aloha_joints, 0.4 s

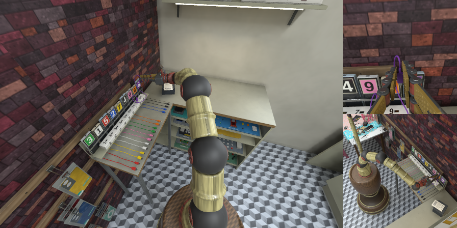R joints 28 33 23 64 93 64 61, 877 -166 251, 77 60 -19, 62 -79 0, 11. Torso joints 112. Base. Camera 45 142 765, 58 -39 -72, -56 -83 0
[0.486, 0.582, 0.398, 1.118, 1.618, 1.114, 1.071, 0.09, 0.112, 0.000, 0.000, 0.000]

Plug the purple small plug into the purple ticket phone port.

[0.443, 0.765, 0.371, 0.943, 1.820, 1.168, 1.001, 0.00, 0.112, 0.000, 0.000, 0.000]
